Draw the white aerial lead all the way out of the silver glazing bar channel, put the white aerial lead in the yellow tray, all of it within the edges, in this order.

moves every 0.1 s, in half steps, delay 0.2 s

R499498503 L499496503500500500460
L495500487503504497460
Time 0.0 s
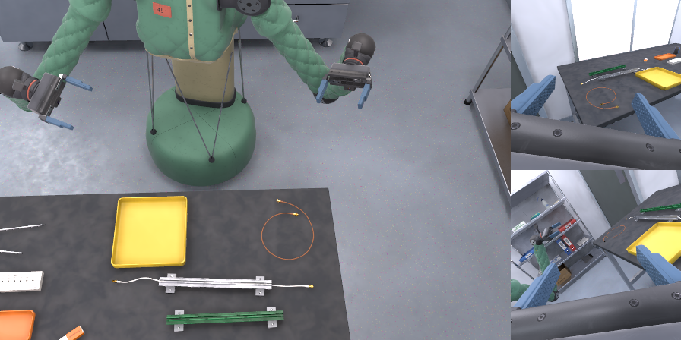C558 R388772467594507466465532412110e308866559 L565769473463507407412529537110e581875582

L492502462508510493460
L490506438513514489460
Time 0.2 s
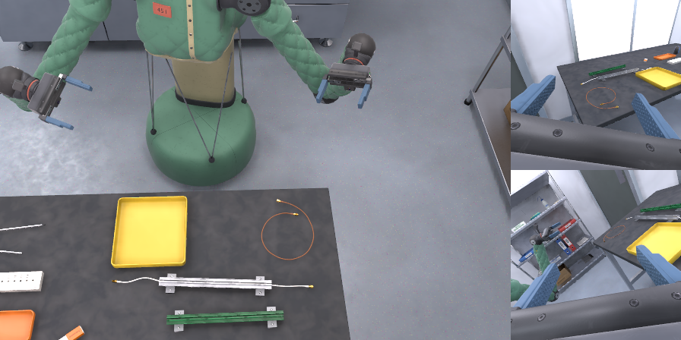C558 R388772467594507466465533412110e308866559 L565769472463507408412529538100e582875582

L485510420519518487460
L485514412520520484479
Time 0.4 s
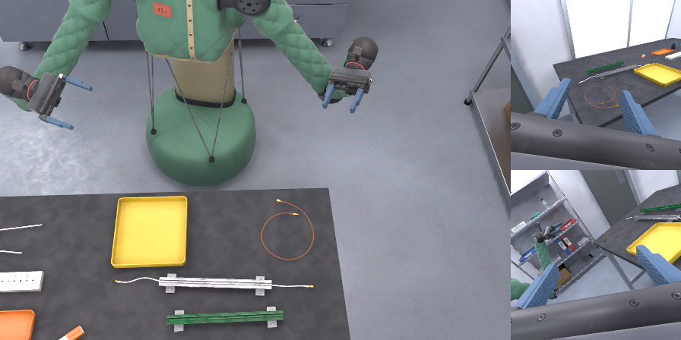C558 R388772467594507466465532412110e308866559 L565769468460511409414530541070e585873580

L485514407520520484500
L486516409519518487500
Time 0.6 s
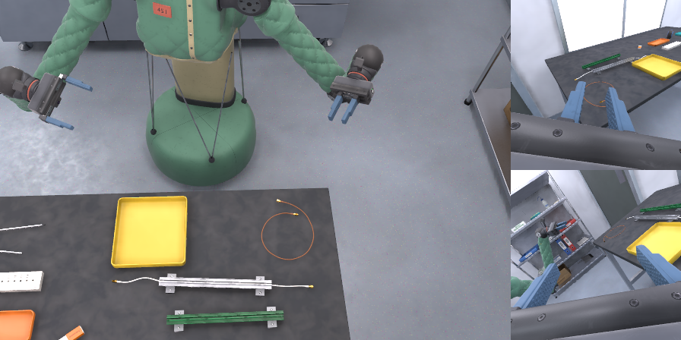C558 R388772467594507466465533412110e308866559 L563771457453521414420531551028e593866575

L486516409519516487500
L487518413517514487500
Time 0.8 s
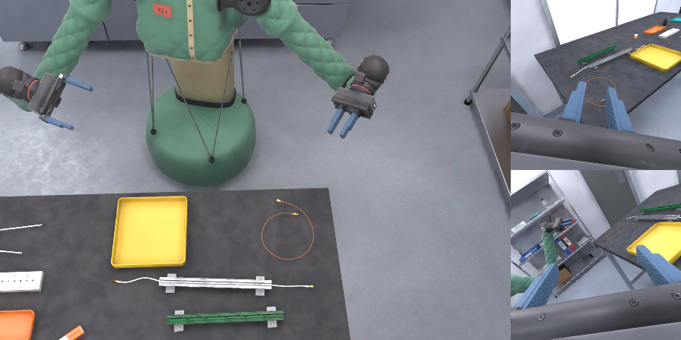C558 R388772467594507466465533412110e308866559 L562773449450528418424531557028e601857570

L487520413516514490500e536428436
L487524413516514492500e526432433
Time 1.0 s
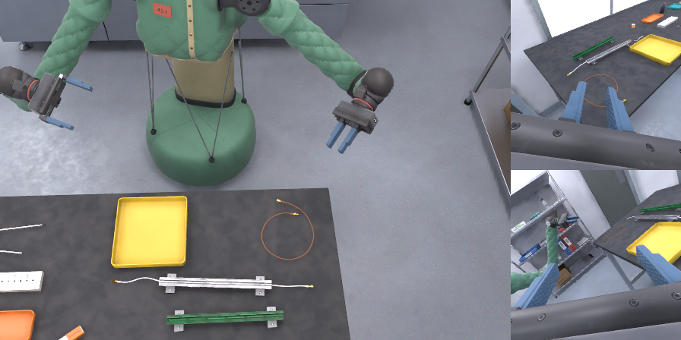C558 R388772467594507466465533412110e308866559 L561775438446536424430530565028e608848563

L488528415516512492500e520432433
R497496503 L490530414516512490500e512436427
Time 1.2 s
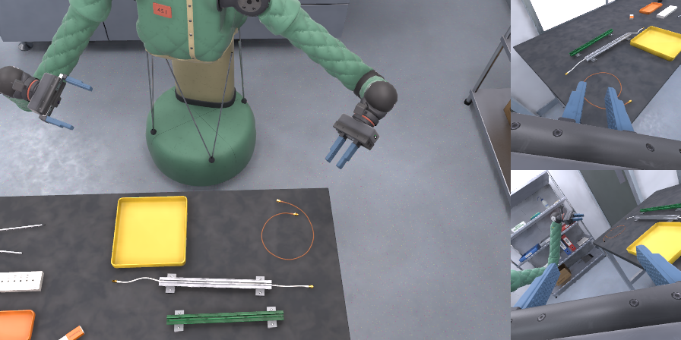C558 R388772467594507466465533412110e308866559 L559779426443545431436528572028e612840556

L489532412517512489500e500446419
L489534417517510489500e488456415
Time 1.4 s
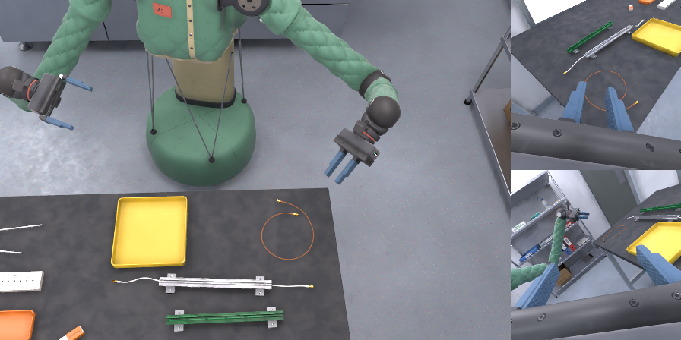C558 R388772467594507466465533412110e308865559 L558782419441549436439526575028e615832550

L489536417517510489500e476466411
L489538417519510489500e463474405
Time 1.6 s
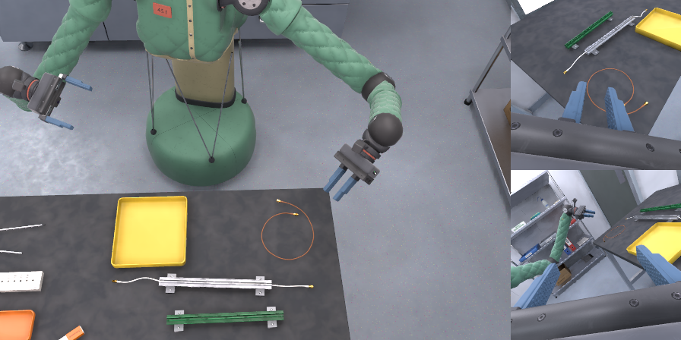C558 R388772467594507466465533412110e308865559 L557787406440557444445522581028e615826541

L489540419519508489500e451480401
L489542419521508488500e442482400
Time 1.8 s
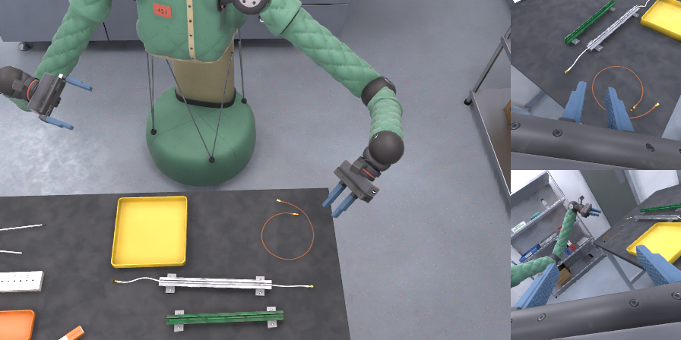C558 R388772467594507466465533412110e308866559 L557790399440562449448519583028e613822532

L487544419521510488500e434480396
R499498503 L489538425521510488500e434478403
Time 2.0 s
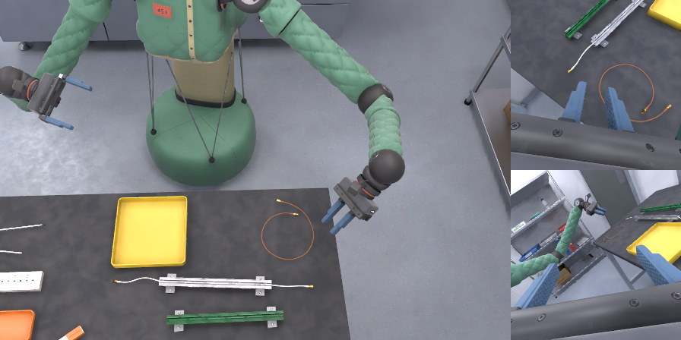C558 R388772467594507466465533412110e308865559 L556797388442570458453513587028e609819522

L491532435517508489500
L493524452514506491500
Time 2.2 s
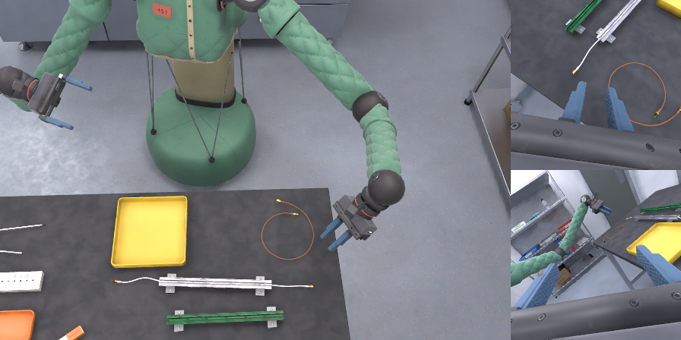C558 R388772467594507466465533412110e308865559 L555802379443575467457507590028e603817512

L493516469510504492500
L494506485
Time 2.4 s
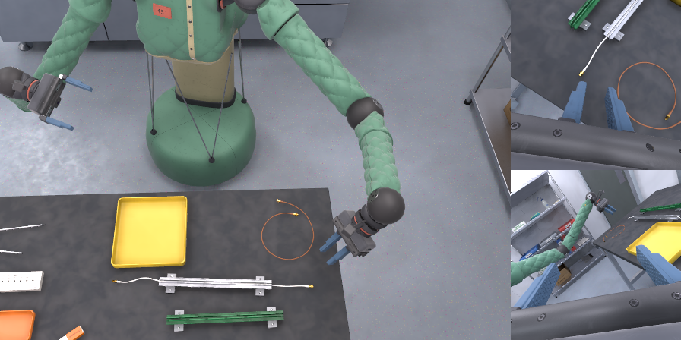C558 R388772466594507466465533412110e308866559 L555805374444578472459503591028e597815503

hold
L498496501
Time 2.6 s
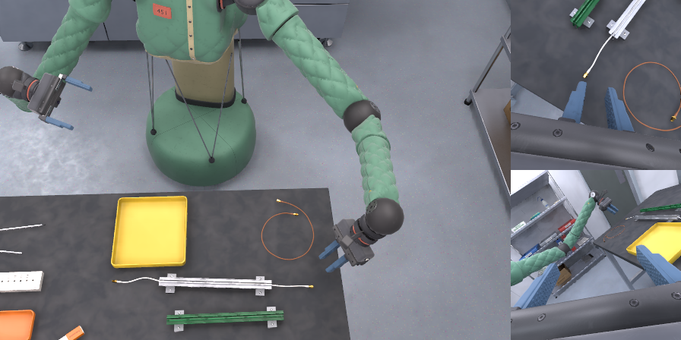C558 R388772467594507466465533412110e308866559 L554808369446581477461500592028e594812498

hold
hold
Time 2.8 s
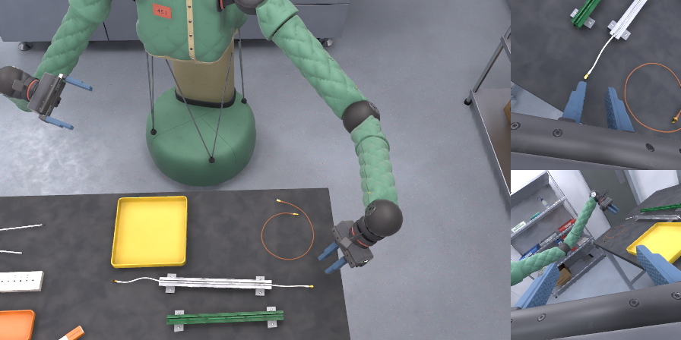C558 R388772467594507466465532412110e308866559 L554808369447581477461500592028e593812497

hold
R499498503 L499496503
L500492504
hold
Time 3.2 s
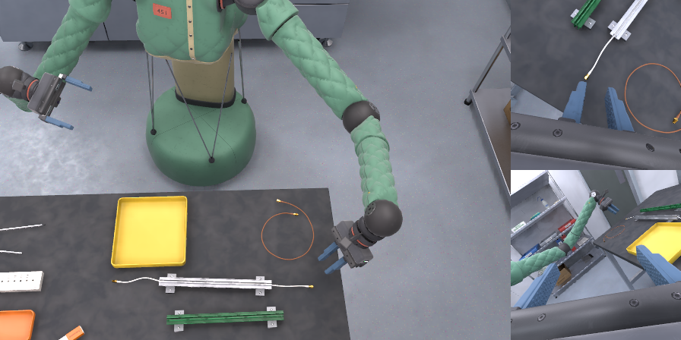C558 R388772467594507466465533412110e308866559 L554808368447581477461500592028e593812497

hold
L499496503
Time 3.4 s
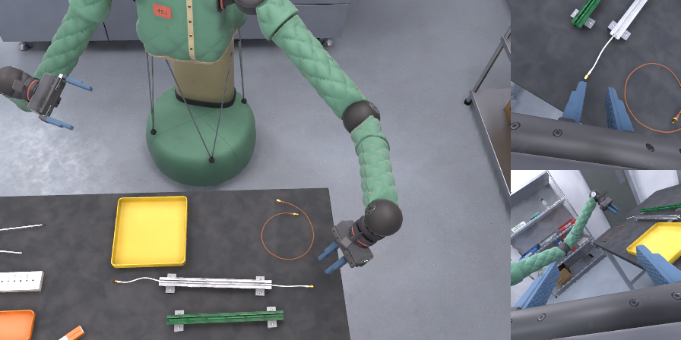C558 R388772467594507466465533412110e308866559 L554807369447581477460500592028e593812497

hold
L498496501
L484510491
L468530478
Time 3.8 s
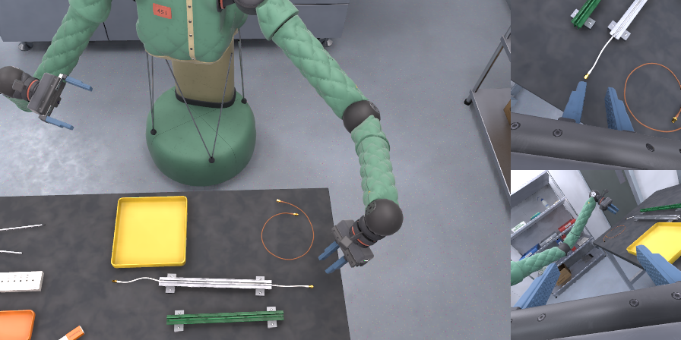C558 R388772467594507466465533412110e308866559 L554807369447581477460500592028e593812497

L462544473
L465548475
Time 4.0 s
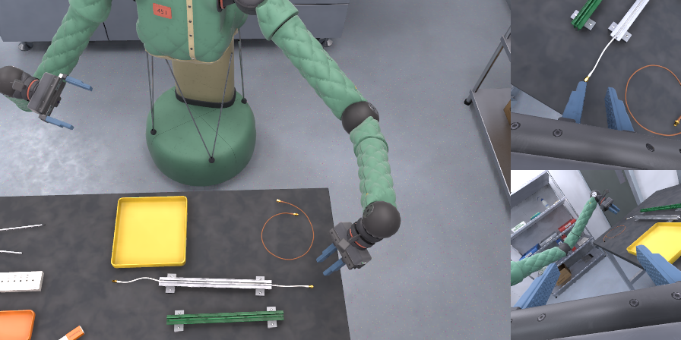C558 R388772467594507466465532412110e308866559 L552810367447581477461500592028e592812497

L472542481500500500500
L481530488
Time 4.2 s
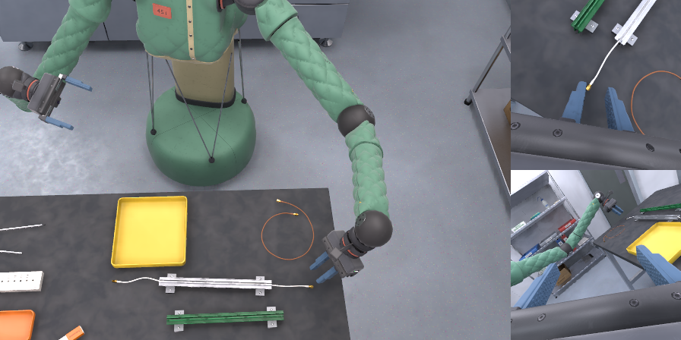C558 R388772467594507466465533412110e308866559 L548815364447581477461500592028e589814495

L490514495
hold
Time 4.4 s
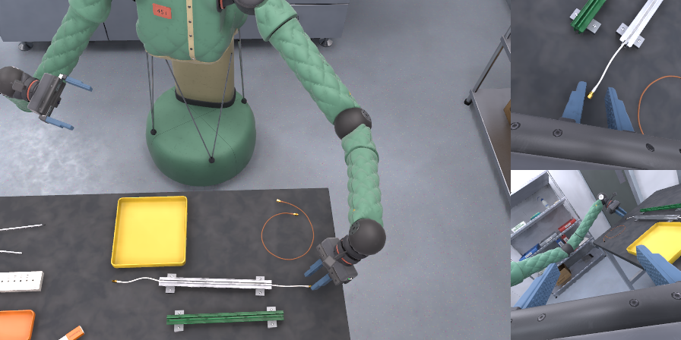C558 R388772467594507466465533412110e308866559 L545820361446581477461500592028e587816493

hold
hold
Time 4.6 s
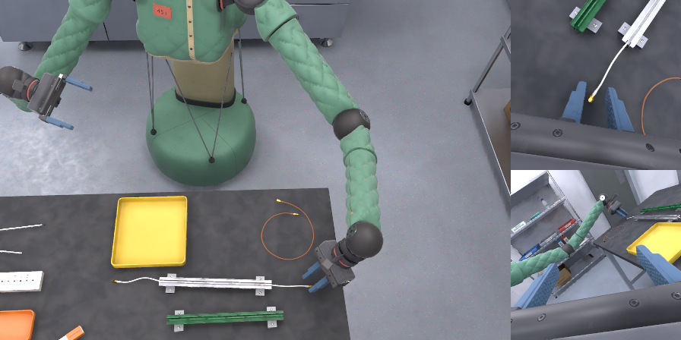C558 R388772467594507466465533412110e308866559 L545822361446581477461500592028e586816493

hold
L498496501
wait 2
L496514501
